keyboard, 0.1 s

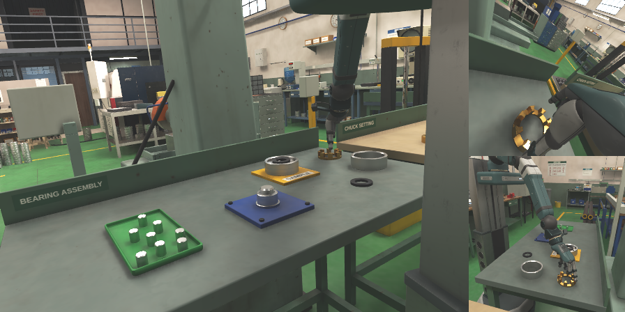R 339 264 1188, -10 99 2, 22 0 98, 72, tips 15 -12 123, 15 105 124, 6 44 75. Base. Camera 318, -2 23 97, 100 9 0

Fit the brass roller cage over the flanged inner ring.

> f2 x1 thumb 0 3 1
